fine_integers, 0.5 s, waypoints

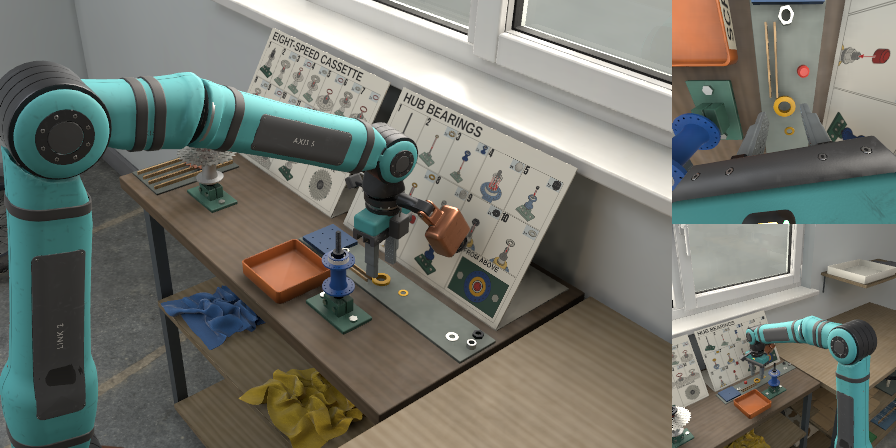R 672 -15 48, 0 0 -100, 97 26 0, 45. Camera -57 -912 873, 48 69 -54, 82 -58 0
67197,-1516,4786,-19081,-24917,-59,4459

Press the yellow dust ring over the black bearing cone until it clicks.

67247,-1473,2322,-19112,-24897,-63,4459
